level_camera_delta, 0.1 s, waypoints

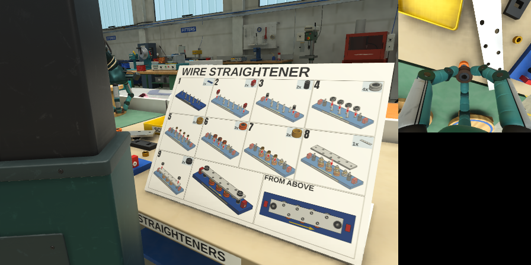R -315 195 1034, 0 100 0, -73 0 -68, 28, tips 0 -23 152, 19 11 151, -20 11 152. Base. Camera 295, -1 28 96, 100 5 0

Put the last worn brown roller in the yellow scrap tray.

R504500500500500501486t500513494i484491491m518490491 B504500436
